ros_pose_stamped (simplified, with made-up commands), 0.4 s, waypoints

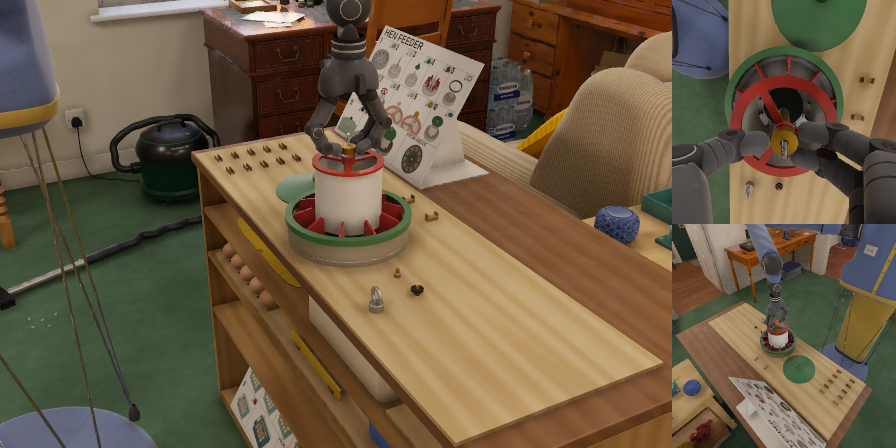R 642 -268 188, 0 1 -100, 100 6 0, 24, tips 0 -26 159, 15 23 159, -15 18 160. Base. Camera 66 -1439 706, 38 81 -46, 90 -43 -1
pose: {position: {x: 0.6419, y: -0.2684, z: 0.1882}, orientation: {x: -0.685, y: -0.728, z: -0.003, w: 0.002}}
gripper: {position: 0.0243}
thumb: {thumb_x: 0.0000, thumb_y: -0.0264, thumb_z: 0.1590}
index: {index_x: 0.0152, index_y: 0.0228, index_z: 0.1594}
middle: {middle_x: -0.0152, middle_y: 0.0180, middle_z: 0.1602}
base: {forward: 0.0000, left: 0.0000, turn_left: 0.000}

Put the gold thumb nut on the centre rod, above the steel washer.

pose: {position: {x: 0.6416, y: -0.2694, z: 0.1866}, orientation: {x: -0.363, y: -0.932, z: -0.004, w: -0.002}}
gripper: {position: 0.0316}
thumb: {thumb_x: 0.0000, thumb_y: -0.0284, thumb_z: 0.1590}
index: {index_x: 0.0152, index_y: 0.0262, index_z: 0.1604}
middle: {middle_x: -0.0152, middle_y: 0.0262, middle_z: 0.1601}
